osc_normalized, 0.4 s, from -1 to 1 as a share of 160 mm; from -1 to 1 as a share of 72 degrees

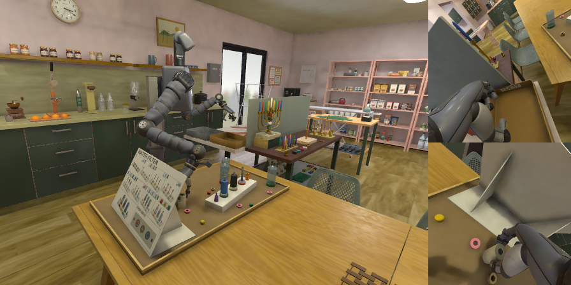R 60 -579 826, -1 0 -100, -82 -57 1, 32, tips 15 22 125, 24 68 126, 6 69 125, -10 40 66, -21 40 59. L 460 320 1018, 0 0 -100, -86 51 0, 28, tips 16 -17 107, 16 -77 108, 6 -44 74, -10 -41 66, -21 -39 59. Base. Camera 55 -1550 1361, 14 95 -27, 99 -14 3

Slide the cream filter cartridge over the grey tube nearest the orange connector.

[0.000, 0.000, 0.006, 0.000, 0.000, 0.000, 0.69, 0.005, 0.044, -0.010, -0.004, -0.014, -0.004, 0.000, -0.013, -0.004, 0.000, 0.000, -0.010, -0.001, 0.000, -0.007, 0.000, 0.000, 0.000, 0.000, 0.000, 0.000, 0.41, 0.000, 0.000, 0.000, 0.000, 0.000, 0.000, 0.000, 0.000, 0.000, 0.000, 0.000, 0.000, 0.000, 0.000, 0.000, 0.000, 0.000, 0.000]
